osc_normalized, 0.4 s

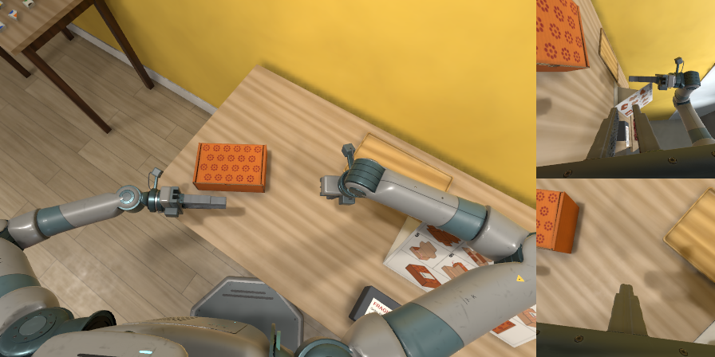R 485 -296 162, 17 14 -98, 5 -99 -13, 0. L 435 26 183, 6 -99 -16, 1 -16 99, 26. Base. Camera 182 -162 1042, 37 6 -93, 7 -100 -4

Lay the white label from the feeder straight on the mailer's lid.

[0.000, -0.002, -0.001, 0.000, 0.000, 0.000, 1.00, -0.481, -0.515, -0.003, -0.006, 0.006, -0.186, 0.60, 0.000, 0.000, 0.000]
